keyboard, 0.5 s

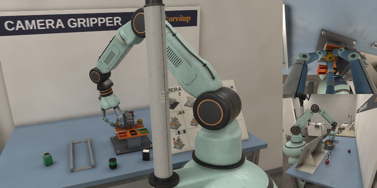R -138 471 1054, 22 97 2, 97 -22 11, 25, tips 0 -19 146, 17 6 146, -19 14 147. Base. Camera 574, -1 30 95, 100 4 0

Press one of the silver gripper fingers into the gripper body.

> a1 r10 s2 q6 z18 thumb 0 -7 1 index 6 6 1 middle -3 -1 0
